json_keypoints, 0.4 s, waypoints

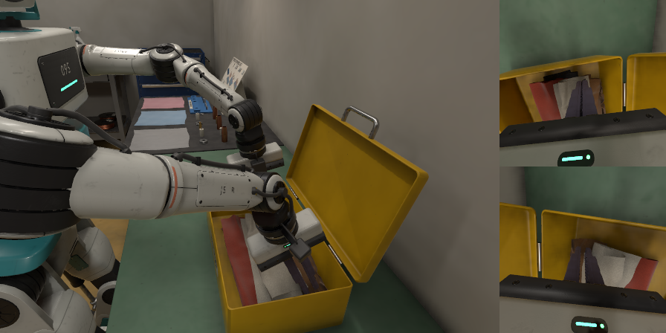R 609 -312 33, 43 1 -90, -90 -3 -43, 10. L 575 -78 63, 23 1 -97, 97 3 23, 1. Base. Camera 398 -687 511, 19 87 -46, 98 -20 3
{"right": {"points": [557.5, -313.3, 141.6, 622.3, -311.4, 39.5, 595.0, -312.2, 26.6]}, "left": {"points": [547.3, -78.5, 180.2, 584.9, -77.5, 65.8, 564.1, -78.1, 60.9]}, "base": [0.0, 0.0, 0.000]}

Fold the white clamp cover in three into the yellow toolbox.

{"right": {"points": [557.7, -313.3, 141.7, 622.4, -311.3, 39.5, 595.0, -312.2, 26.6]}, "left": {"points": [547.2, -78.7, 180.4, 584.9, -77.6, 66.0, 564.0, -78.2, 61.1]}}
